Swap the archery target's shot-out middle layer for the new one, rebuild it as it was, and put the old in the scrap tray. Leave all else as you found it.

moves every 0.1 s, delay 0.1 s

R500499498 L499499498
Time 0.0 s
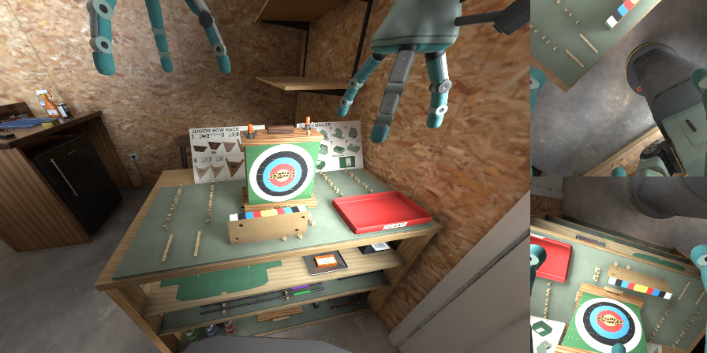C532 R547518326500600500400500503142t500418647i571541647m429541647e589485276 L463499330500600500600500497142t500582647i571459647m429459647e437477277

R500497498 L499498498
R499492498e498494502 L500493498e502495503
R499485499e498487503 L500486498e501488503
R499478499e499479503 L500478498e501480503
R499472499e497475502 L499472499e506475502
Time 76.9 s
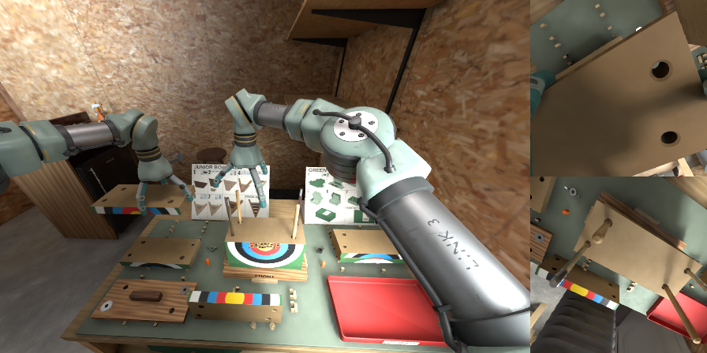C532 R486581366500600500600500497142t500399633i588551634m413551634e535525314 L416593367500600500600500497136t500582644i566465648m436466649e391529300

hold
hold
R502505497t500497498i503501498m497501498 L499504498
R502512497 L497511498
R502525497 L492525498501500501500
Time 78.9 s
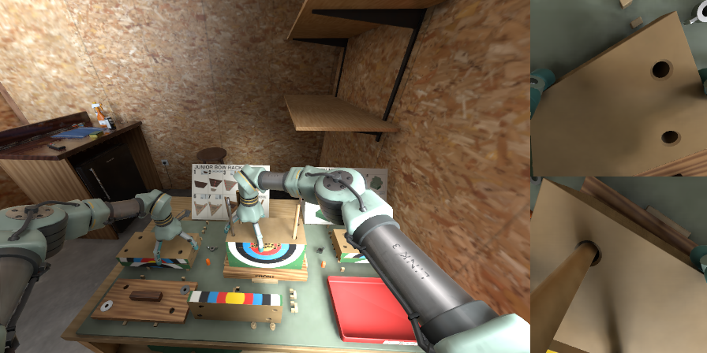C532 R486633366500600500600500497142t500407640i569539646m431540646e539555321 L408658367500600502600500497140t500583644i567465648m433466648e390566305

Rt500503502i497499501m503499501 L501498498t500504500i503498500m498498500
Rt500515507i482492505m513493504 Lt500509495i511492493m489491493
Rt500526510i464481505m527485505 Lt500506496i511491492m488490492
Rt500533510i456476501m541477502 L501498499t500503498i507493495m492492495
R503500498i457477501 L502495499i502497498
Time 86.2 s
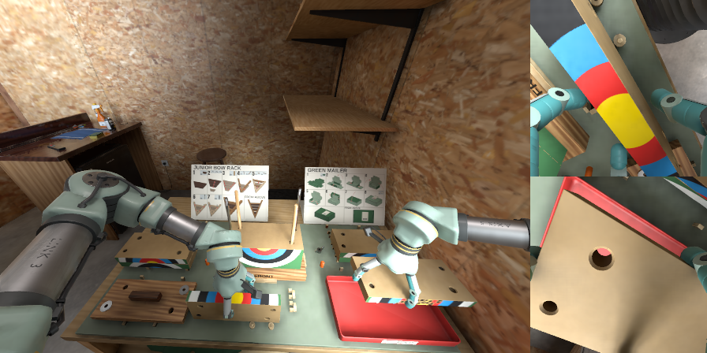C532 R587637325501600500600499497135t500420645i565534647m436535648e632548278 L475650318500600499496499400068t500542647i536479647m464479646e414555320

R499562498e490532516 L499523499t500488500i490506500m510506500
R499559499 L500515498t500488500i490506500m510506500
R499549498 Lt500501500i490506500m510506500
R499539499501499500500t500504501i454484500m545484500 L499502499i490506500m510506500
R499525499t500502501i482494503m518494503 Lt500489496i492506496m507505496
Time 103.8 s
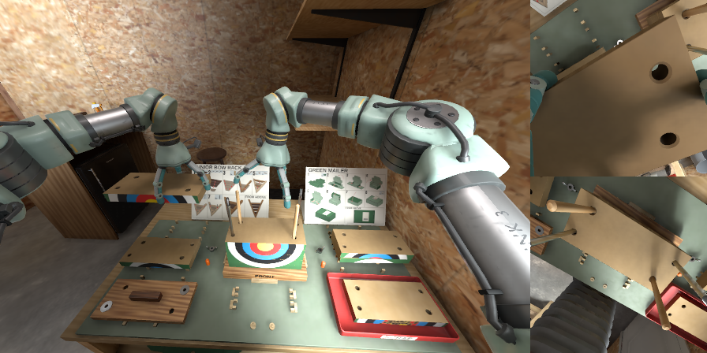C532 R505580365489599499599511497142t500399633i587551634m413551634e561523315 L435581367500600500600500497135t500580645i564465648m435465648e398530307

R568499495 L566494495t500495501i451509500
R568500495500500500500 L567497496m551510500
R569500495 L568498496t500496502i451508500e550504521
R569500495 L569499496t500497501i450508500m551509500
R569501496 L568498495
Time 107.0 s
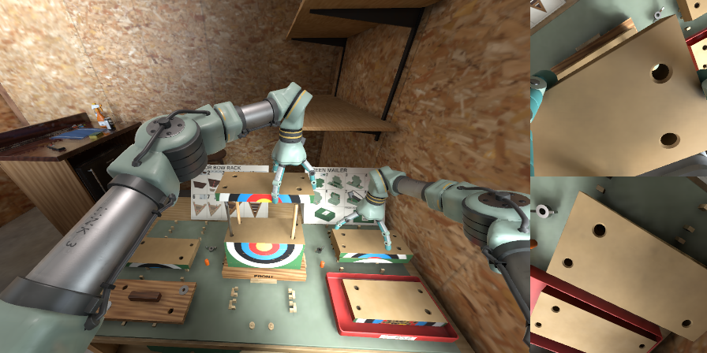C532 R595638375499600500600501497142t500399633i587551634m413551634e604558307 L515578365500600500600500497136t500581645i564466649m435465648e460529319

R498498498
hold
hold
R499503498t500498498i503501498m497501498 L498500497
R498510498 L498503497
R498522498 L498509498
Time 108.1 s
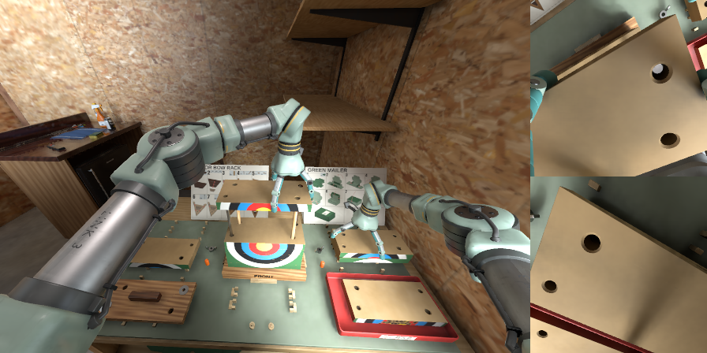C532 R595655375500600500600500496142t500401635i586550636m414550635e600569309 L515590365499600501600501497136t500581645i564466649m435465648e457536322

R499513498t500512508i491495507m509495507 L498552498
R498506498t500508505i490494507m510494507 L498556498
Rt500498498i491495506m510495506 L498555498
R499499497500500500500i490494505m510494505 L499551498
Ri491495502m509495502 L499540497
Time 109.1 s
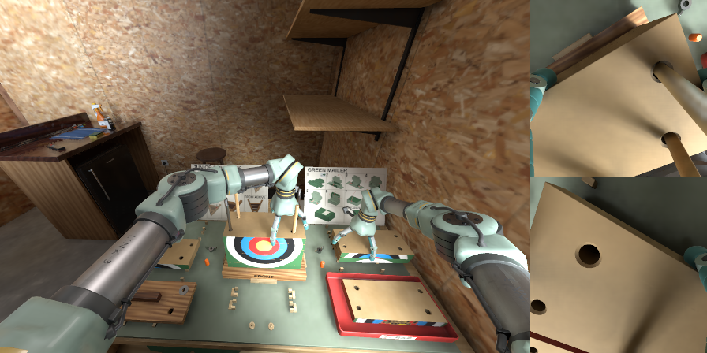C532 R595659375500600500600500496142t500412642i566536648m434536647e598572309 L515624365500600500600500497140t500583644i567466648m433465648e456558325

Ri458481502m543480502 Lt500504500i502497500m498498500
R500500498i457484501m543483501 Lt500510495i511490493m489491493
R499500498t500520505m544483501 Lt500507496i512489491m487490491
R498499497i456484501m544484501 Lt500504497m492493494
R498495497t500519505i457485502m543485502 L499495499t500499500i503497498
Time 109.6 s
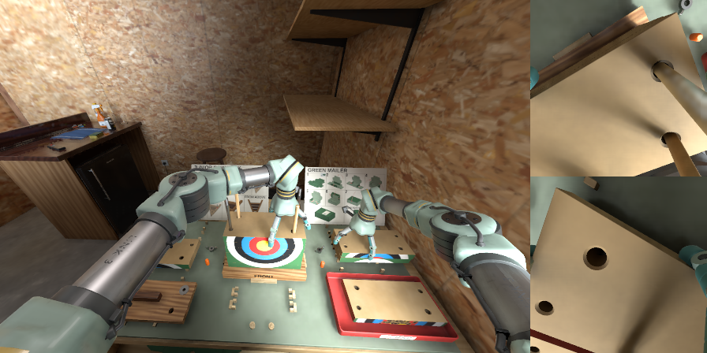C532 R594659376500600500600500496136t500418644i565533648m435533648e598572310 L515624365499600501600501497142t500592641i578456642m422456642e456559325

R498489497 L499489499
R498477497i457486502m543486502 L499477498m501500501
R497464497 L498466497
R495450496t500514503i454486501m545486501 L498452497
R493442495 L498442497
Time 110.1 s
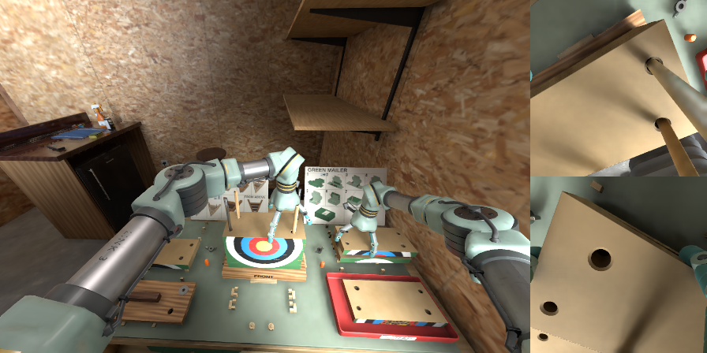C532 R593649375499600500600501496134t500421646i565533648m435534648e602564308 L514614364499600501600501497142t500591641i579454641m421455642e455552324

R490436495t500513503i455488501m545487501 L499434498
R489434494 L498432498t500504498i503498497m496498497
R488432494 L496437498t500510493i508495493m491495493
R488431494t500511503i454489501m546488501 L492445498
R487431494 L482460499i506497495e496480495
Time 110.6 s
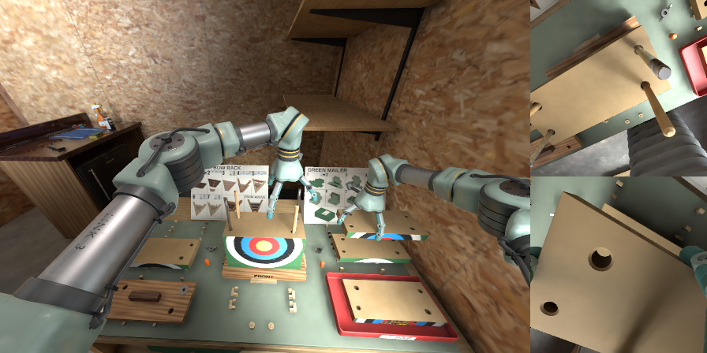C532 R590624374499600500600501496134t500421645i565534648m435534648e605550306 L514589365499600501600501497142t500597637i583452638m416452638e457536322

R486431494t500510503 L470473499m498498497e482489499
R482434493i453490501m547489501 L453487501
R475438492t500509503 L442495501
R466445490t500508502 L433499501
R458450489i452490501m548489501 L430501500
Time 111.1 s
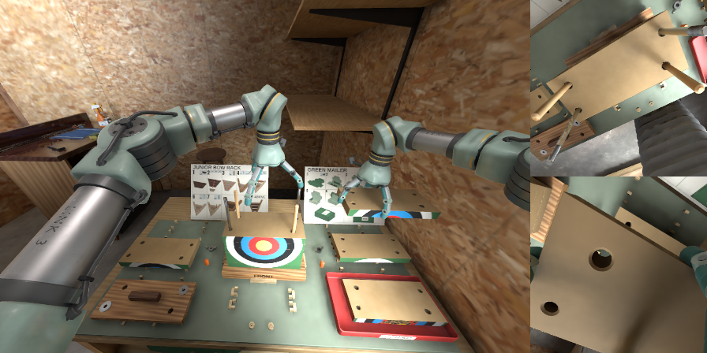C532 R583596371499600500600501496134t500421646i565534648m435534648e604533303 L498580365500600501600500497142t500601634i587450634m414450634e445530321

R451457488t500507502 L429500500
R446463489i452491501 L430500500
R441472490t500506502m549490501 L431500501
R438480493i451491500m549490500e462485514 L431500501
R435488495t500505501i451492500 L430500501
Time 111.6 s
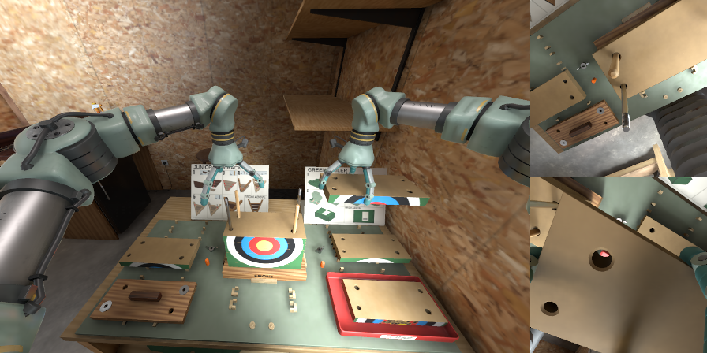C532 R558579367500600500600500496135t500421645i565534648m435534648e593520305 L465580366500600501600500497142t500601634i587450634m414450634e415529316

R433494498t500504501m550491500 L430500501
R432498498 L431503501e463509485
R432499499t500503501i450492500 L433507501e467509485
R433498498 L437516500e469514486
R433498498m551492500 L441524500e472517487
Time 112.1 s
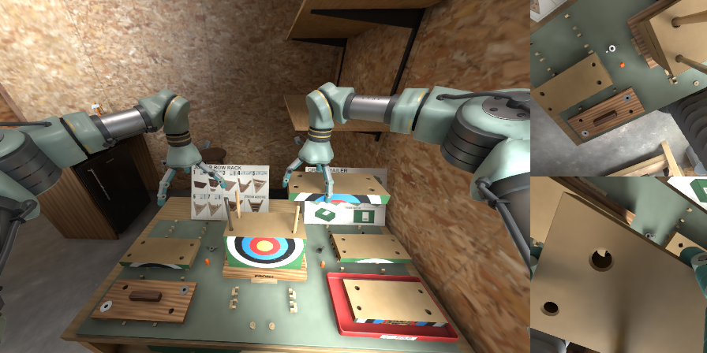C532 R532578366500600500600500496135t500420645i565534648m435534648e579519310 L438583367500600501600500497142t500601634i587450634m414450634e400531309

R434498497t500502501 L447534499
R434499498 L452542499
R434499498 L460549499
R435498498 L468555499
R441498498 L478560498
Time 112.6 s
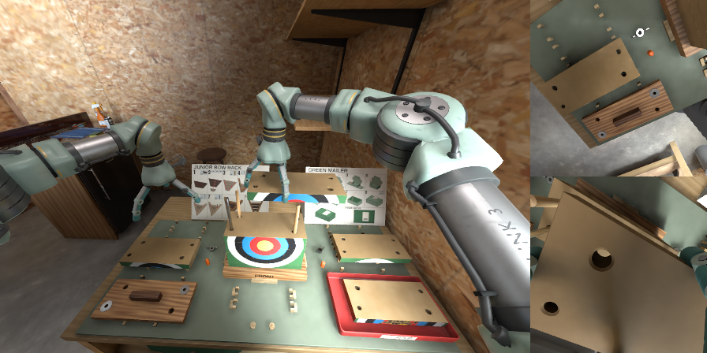C532 R499578366500600500600500496135t500420645i565534648m435535648e548521314 L414603367500600501600500497142t500601634i588450634m414450634e386544301

R449498497 L484563498500500500500
R463498498m551491500 L488565498
R475498497 L490565498500501500500
R489498497t500502500 L491562498
L492556498
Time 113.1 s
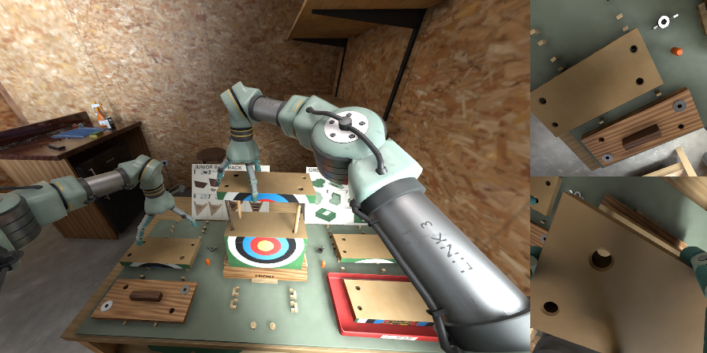C532 R483578366500600500600500496135t500420645i565534648m435535648e531525313 L408629367500600500600500497142t500601634i588450634m414450634e385556301

R503499497 L493544499
L495532498
L498517499
hold
R502499496500499499500
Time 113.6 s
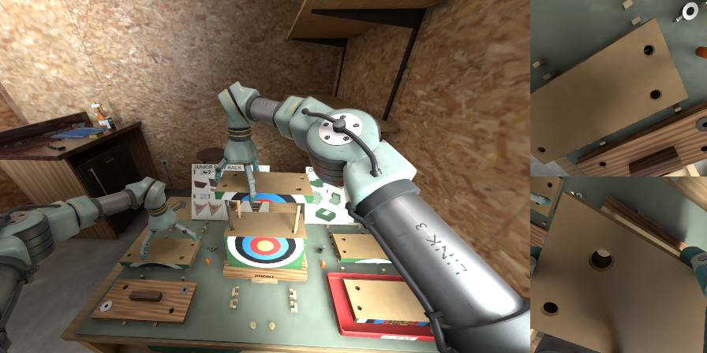C532 R482578366500600500600500496135t500420645i565534648m435534648e529526312 L405646367500600500600500497142t500601634i588450634m414450634e385567301

hold
R502499496500500499500
Rm552491500 L501498498
hold
Ri449492500
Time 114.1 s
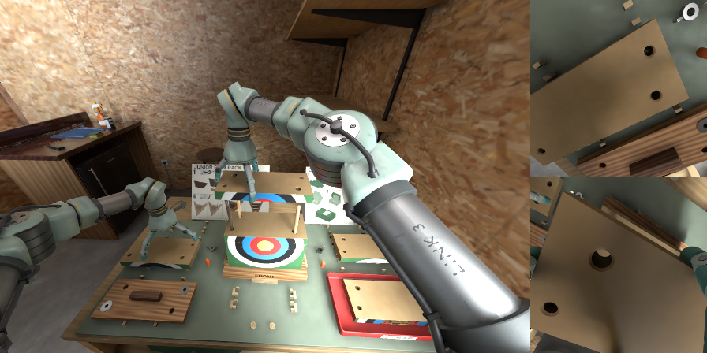C532 R482578366500600500600500497135t500420645i565534648m435534648e528526312 L405646367500600500600500496142t500601634i588450634m414450634e385567301

hold
L503497498
R503498496 L504497498
hold
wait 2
R503501496 L501503499t500497502i498501501m501501501
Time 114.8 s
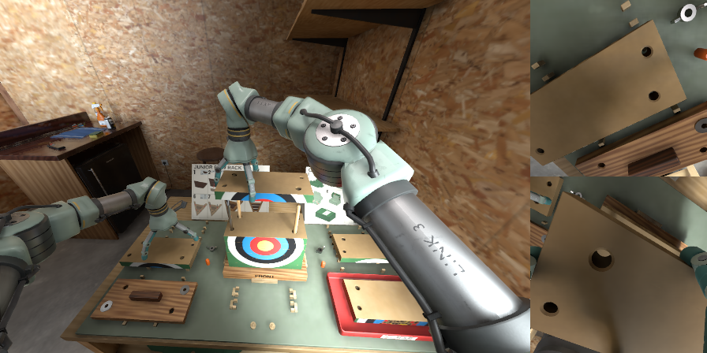C532 R482578366500600500600500497135t500420645i565534648m435534648e528526312 L406646367500600500600500496142t500601634i588450634m414450634e386567301

R503504496500500499500 L501510498t500496503i496502503m504503503
R502509496501500498500 L501522498t500489506i487507508m513508508
R502514497 L501531498t500496502i495503503m505503503
R502521497 L501537498t500502499i502499499m497498499
R503529497500500499500 L501538498t500501501i501499501m497498500
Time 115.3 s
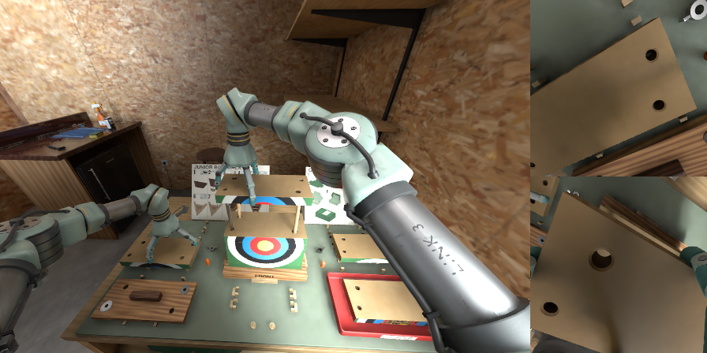C532 R482582367501600501600499497135t500420645i565534648m435534648e528527313 L406654367500600500600500497142t500593638i579454639m421455640e387571302

R503541497 L502531498t500492506i494504506m506504506
R502556497t500520505i460480502m540480502 L501524499t500489508i490506508m510506508
R501562498 L502514501t500488507i489507507m512507507
R501555499i459480503m541480502 L501507500t500490504i488507504m512507504
R501550498t500517504i459483502m542483502 Lt500504498i489506502m511506502
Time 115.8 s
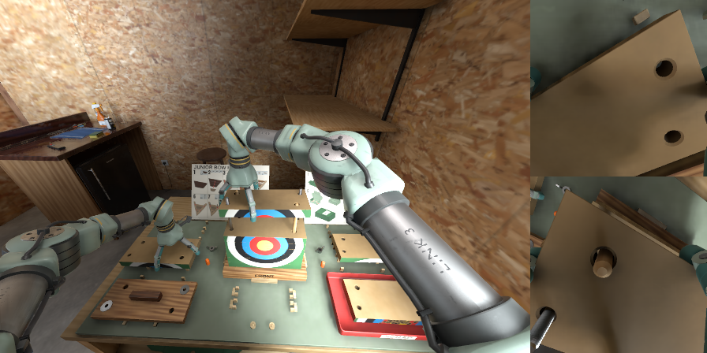C532 R482599366503600501600497497133t500423646i565532648m434532648e531535316 L406666367500600500600500496142t500585645i572458646m428458646e390579304

R501546498t500512503i470486504m531486504 Li489506500m505503500
R501532498t500504501i490496503m510496503 Lt500498500i495503502m506503502
R501521498t500499500i500501501m499500501 Lt500483505i479511505m522512505
R501510498t500498500i501502501m498501501 Lt500471507i464519504m539521504
Rt500497500i502502500m499503500 Lt500472506i457523502m543523502
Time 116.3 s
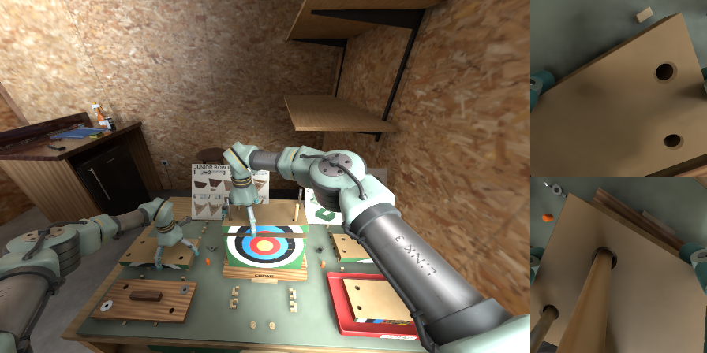C532 R482615367502600502600499496137t500422646i568532648m431532648e533544319 L406667367500600500600500497138t500582645i565465647m434464647e391579304

R501504498t500497500i502502500m498503499 L501499499t500477505i457520501m543520501
Rt500489495i510510494m490511493 L501500499i456517501m544518501
Rt500487494i513513492m487513491 L502499498m545517501
Rt500491496i510511493m491510493 L502496498i455516501m546516501
R500497497t500498499i504505497m498504498 L502489498
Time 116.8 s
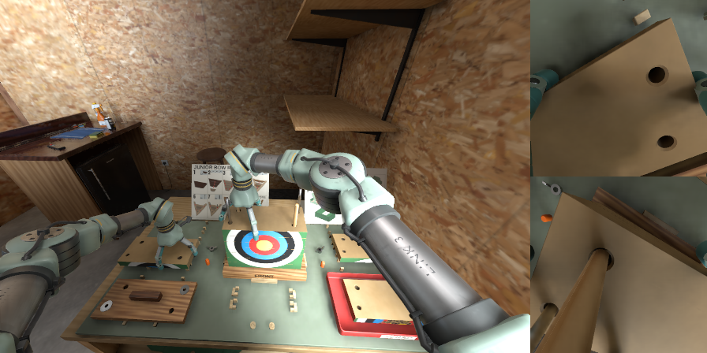C532 R482616367501600501600499496142t500408641i578543643m421544642e534546319 L406666367500600500600500497132t500576647i564467648m435466647e390579304

R500495498t500502501i499501499 L502480499i455515501m545516501
R501487497 L503466499t500482503i456513500m544515501
R501477497i499500500 L504454498t500483503m545514501
R501461496 L506443498
R501450496 L507437498t500484503i456513501m546514501
